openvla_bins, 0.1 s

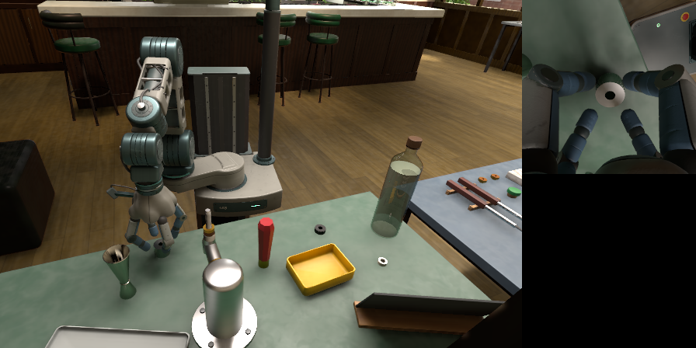R -260 167 800, -4 84 54, 79 -31 53, 51, tips 0 -35 157, 35 0 158, 0 36 158, -34 0 157. Base. Camera 1556, 4 -84 -55

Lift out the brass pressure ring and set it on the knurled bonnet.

128 128 128 128 128 128 80 128 128 128 128 128 128 128 128 128 128 128 128 128 128 128
